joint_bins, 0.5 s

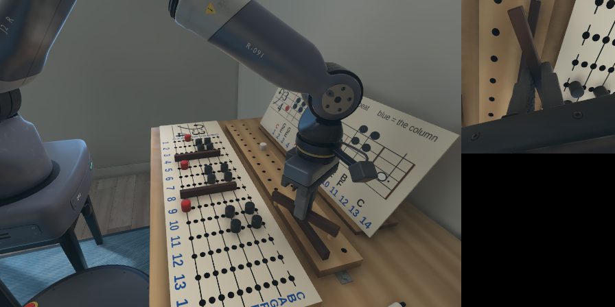R joints 20 58 63 0 59 42, 590 -195 64, 0 0 -100, -88 -47 0, 11. Torso joints 506. Base. Camera 359 -481 383, 25 83 -50, 96 -28 1

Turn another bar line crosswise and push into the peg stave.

135 106 174 128 103 49 0 128 128 128 128
